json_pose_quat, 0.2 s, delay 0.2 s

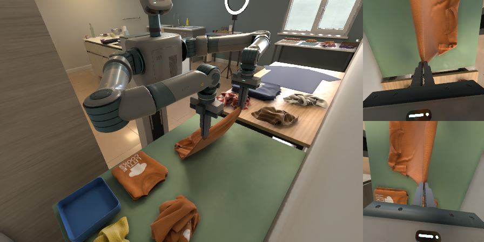R 522 -155 237, 0 0 -100, 100 0 0, 5. L 522 167 237, 0 0 -100, -100 -1 0, 5. Base. Camera 852 -615 699, -59 57 -57, 72 70 -4
{"right": {"position": [0.522, -0.155, 0.237], "rotation": [0.001, 0.707, 0.708, 0.002], "gripper": 0.005}, "left": {"position": [0.522, 0.167, 0.237], "rotation": [0.003, -0.709, 0.705, 0.000], "gripper": 0.005}, "base": [0.000, 0.000, 0.000]}

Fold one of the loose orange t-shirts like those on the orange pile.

{"right": {"position": [0.476, -0.155, 0.303], "rotation": [-0.001, 0.706, 0.708, -0.001], "gripper": 0.006}, "left": {"position": [0.476, 0.167, 0.303], "rotation": [0.001, -0.709, 0.705, 0.004], "gripper": 0.007}}
